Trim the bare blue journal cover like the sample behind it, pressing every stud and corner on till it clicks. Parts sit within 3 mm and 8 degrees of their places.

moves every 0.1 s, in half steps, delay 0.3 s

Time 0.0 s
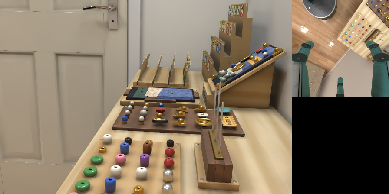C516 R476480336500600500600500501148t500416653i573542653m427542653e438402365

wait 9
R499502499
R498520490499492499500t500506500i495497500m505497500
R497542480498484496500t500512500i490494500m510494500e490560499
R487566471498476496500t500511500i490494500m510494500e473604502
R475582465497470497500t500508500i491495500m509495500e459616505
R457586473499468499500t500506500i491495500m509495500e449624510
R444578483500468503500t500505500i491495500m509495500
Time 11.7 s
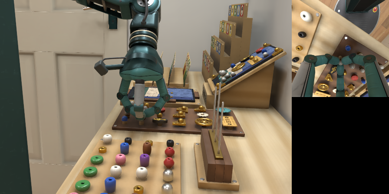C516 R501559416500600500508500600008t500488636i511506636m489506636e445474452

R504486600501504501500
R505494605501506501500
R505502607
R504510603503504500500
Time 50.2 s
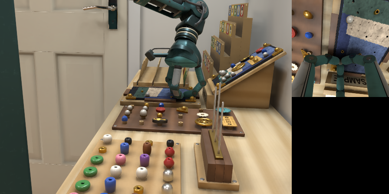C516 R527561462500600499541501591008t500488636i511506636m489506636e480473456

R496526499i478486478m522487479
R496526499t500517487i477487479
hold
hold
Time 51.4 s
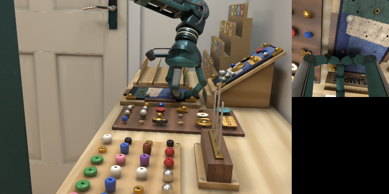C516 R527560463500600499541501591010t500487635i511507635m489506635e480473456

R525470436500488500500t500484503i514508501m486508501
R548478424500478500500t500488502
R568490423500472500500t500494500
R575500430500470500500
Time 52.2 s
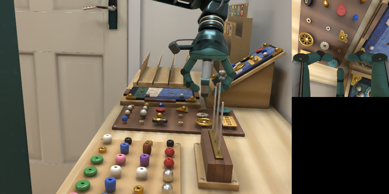C516 R542553441500600501520499598043t500470636i526515636m474515636e483472451

R516510501499494499500
R507506504
R503502503
hold
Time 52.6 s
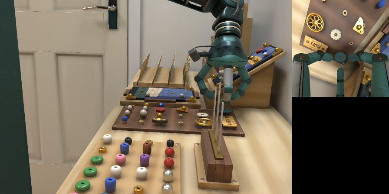C516 R550556438500600500508500600043t500470636i526515636m474515636e492469450

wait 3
R500512500
R500526500500498500500
R501528501
R501524501
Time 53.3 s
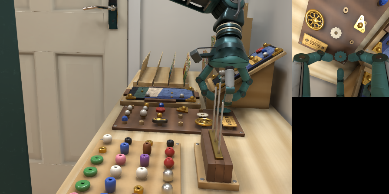C516 R551556438500600500508500600043t500470636i526515636m474515636e493469451

R500516500
R500508500
R500502500
hold
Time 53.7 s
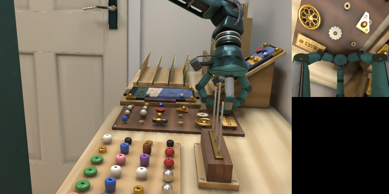C516 R551561438500600500507500600043t500470636i526515636m474515636e498467451

hold
Rt500506500i496498500m504498500
hold
Rt500505500i496498500m504498500
Rt500503500i496498500m504498500
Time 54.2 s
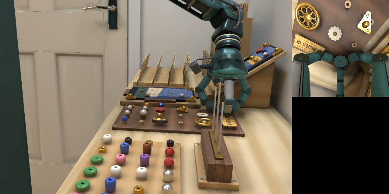C516 R551562438500600500507500600043t500470636i526515636m474515636e499466451

Rt500498500i499500500m501500500
Rt500500499i497498498m503498498
Rt500501498i496498497m504498497
Rt500503499i495497498m505497498
Rm504498499
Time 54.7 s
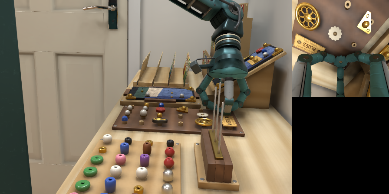C516 R551562438500600500507500600033t500476636i522513637m478512637e499466451

Ri497498499
hold
hold
R500498500
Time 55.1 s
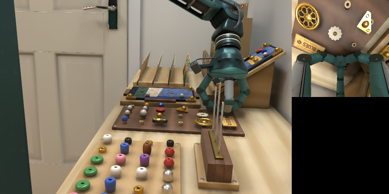C516 R551562439500600500507500600031t500476636i520512636m480511636e499466451

R499492499
R500486500
R499482499
R480476492500498500500
R457470487500496500500
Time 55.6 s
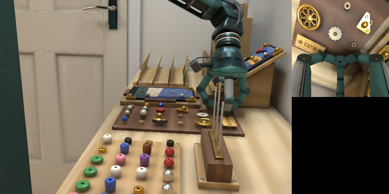C516 R551561438500600500508500600031t500476636i520512636m480511636e498467451

R431470497500494500500
R411470512500492500500
R403476529500492500500
R405484542501494501500
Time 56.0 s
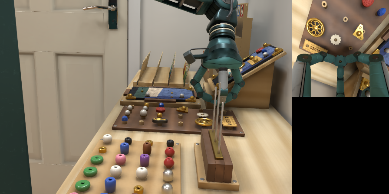C516 R545556437500600500506500600031t500476636i520512636m480511636e488471450

R409492552501494501500
R415498557500492500500
R418502563500492500500
R421506568501494501500
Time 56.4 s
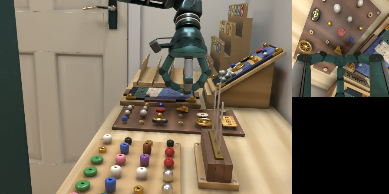C516 R525551444500600500500500600031t500476636i520512636m480511636e465476448

R427512574501494501500
R437518578501492501500
R455522573501492501500
R472522564501494501500
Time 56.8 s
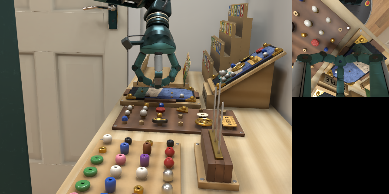C516 R507551458501600499495501600031t500476636i520512636m480511636e453475444

R488520550
R498516534
R502510518
R502506510
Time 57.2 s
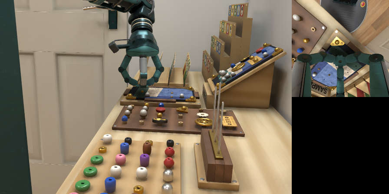C516 R499556472501600499490501599031t500476636i520512636m480511636e455475443

hold
hold
hold
hold
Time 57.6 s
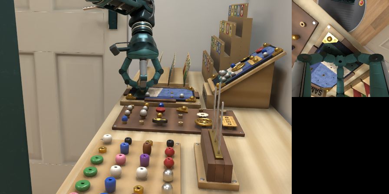C516 R499558476500600500490500600031t500476636i520512636m480511636e458476446

hold
R500506500500498500500t500503498i498498499
R503510500
R503510500
R500510500
R500508500
R500506500
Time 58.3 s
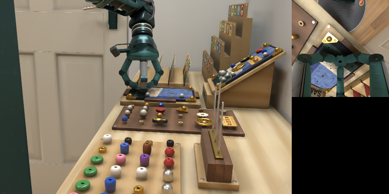C516 R499559476500600500489500599031t500476636i520512636m480511636e459476446

Ri498497499m503497498
hold
hold
hold
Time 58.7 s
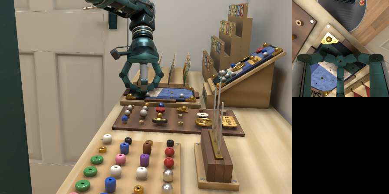C516 R499561476500600500489500599031t500476636i520512636m480511636e459476447

hold
Rt500501499i499499499m501499499
Rt500501500i499500500m501500500
Rt500499500i501501500m499501500
Rt500498500i502501500m498501500
Rt500497500i503502500m497502500
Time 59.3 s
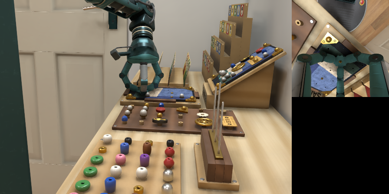C516 R499561476500600500489500599031t500476636i520512636m480511636e459476447

Rt500497500i503502500m497502500
hold
Rm498501500
R500496500
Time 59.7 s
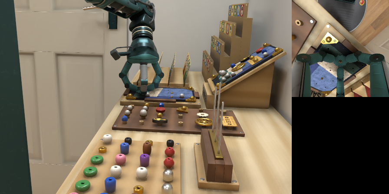C516 R499561476500600500489500599034t500474636i522513636m478512636e459476447

R500486500t500499501
R500480494501508501500t500505501i495497500m505497500
R498478484501522501500i491495500m509495500
R492478465500540500500i496498500m506497500
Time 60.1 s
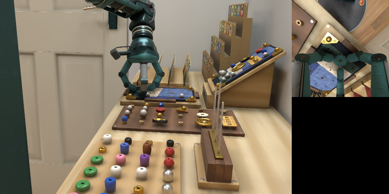C516 R499560476500600500489500599039t500472636i524514636m476514636e459476447

R489480442500556500500t500503500i496498500m504498500
R487482421500566500500t500503500i497498500m503498500
R487488407499568501500t500503500m502499500
R485496400499570501500t500499500i499500500
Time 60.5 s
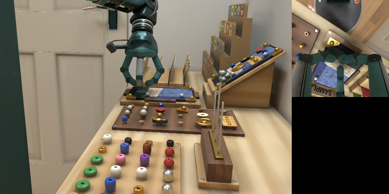C516 R498555471500600500511500599026t500477637i518510636m482510636e457476444

R485502400497570500500t500502498i497498498m503498498
R485506414499564499500t500502500i499500500m501500500
R490508435499554499500t500502499i498499499m501499499
R495510456497540500500t500503499i496498498m504498498
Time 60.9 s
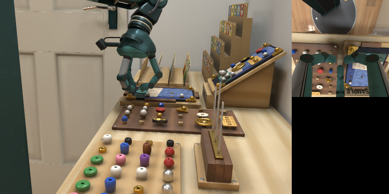C516 R495553451499600501558499581021t500479637i515509636m484509636e448475442

R498508470497528500500t500501501i501501501m499501501
R498508482499516501500
R498508490
R501504496
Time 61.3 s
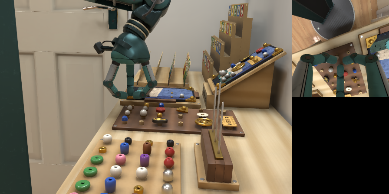C516 R493555438500600501584500555015t500483635i512507635m487507635e445475447

R500502497
hold
hold
hold
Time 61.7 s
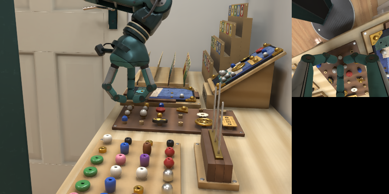C516 R493556436500600500586500551019t500482637i515509636m485509636e447475448

hold
R500510500
R499520501499500499500
R501522501
R500520500
R500514500
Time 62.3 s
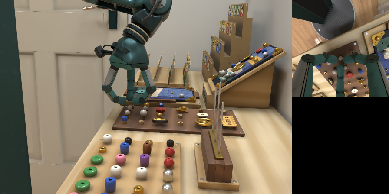C516 R493558436500600500586500551019t500482637i515509636m485509636e447475448

R500508500
hold
hold
Rt500503500i498499500m502499500
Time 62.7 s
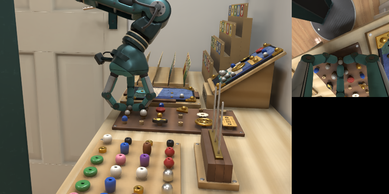C516 R493561436500600500586500551019t500482637i515509636m485509636e448475448

Rt500505500i496498500m504498500
Rt500505500i496497500m504497500
Rt500505500i496497500m504497500
Rt500505500i496497500m504497500
Rt500500499i499499499m501499499
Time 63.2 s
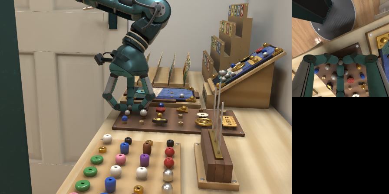C516 R493562436500600500586500551013t500486637i513507637m487507637e448475448

R500502500t500502497i496498496m504498496
Rm505497496
Rm504498497
hold
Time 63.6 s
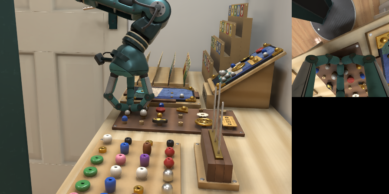C516 R493562436500600500586500551008t500488637i511506637m489506637e448475448

hold
R500494500
R500490500
R500486500
R501484501500498500500
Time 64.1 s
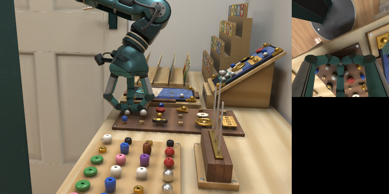C516 R493562436500600500586500551008t500489636i511506636m489506636e449475448

R502482507500486500500
R500484514500472500500
R502484524500458500500
R504486537501446499500
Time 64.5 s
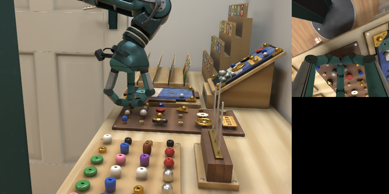C516 R493558436500600500585500552008t500489636i511506636m489506636e447475448

R507490548500440500500
R506494555501440501500
R508496558501440501500
R507498559500442500500
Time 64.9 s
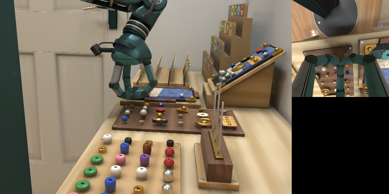C516 R493555442500600500563500578008t500489636i511506636m489506636e444474445

R507502559501442499500
R505506552503442500500
R505508541501448501500
R504506531500458500500
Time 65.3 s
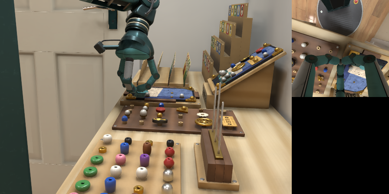C516 R495555455500600499523501597008t500489636i511506636m489506636e446474440

R502506521501470499500
R502506513501482499500
R502506507500490500500
R500506506
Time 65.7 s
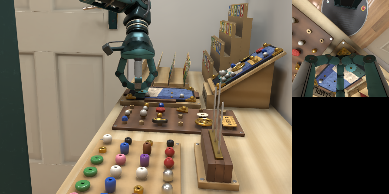C516 R496556463500600500487500599008t500489636i511506636m489506636e450475438

hold
hold
hold
hold
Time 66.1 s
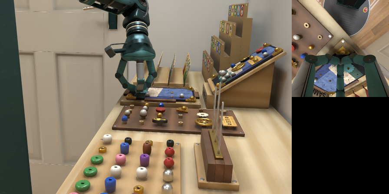C516 R496557465500600500481500598008t500489636i511506636m489506636e451475438

hold
R501506499
R503512500
R503512500
R500510500
R500508500
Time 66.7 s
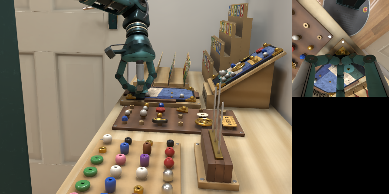C516 R496558465500600500481500598008t500489636i511506636m489506636e451475438

R500506500
hold
hold
hold
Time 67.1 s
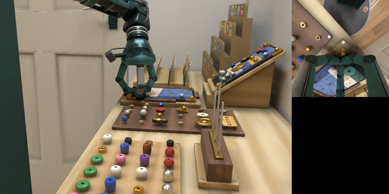C516 R496560465500600500481500598008t500489636i511506636m489506636e451475439

Rt500501500i495498497m505498497
hold
hold
R500502500t500506496i490494492m510495492
R500504500t500512491i483490485m517490484
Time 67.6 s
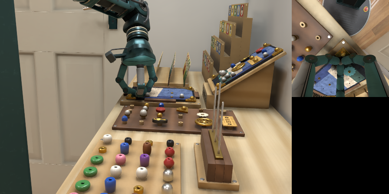C516 R496560465500600500481500598008t500489636i511506636m489506636e452475439

R500508500t500517487i478487478m523487478
R499514499
R497520497i477487478
R497524497t500517486
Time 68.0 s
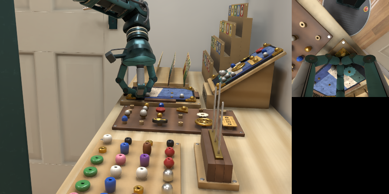C516 R496561465500600500481500598008t500489636i511506636m489506636e452475439

R497526497m522487479
hold
hold
R499510499t500513490i482490485m518490485
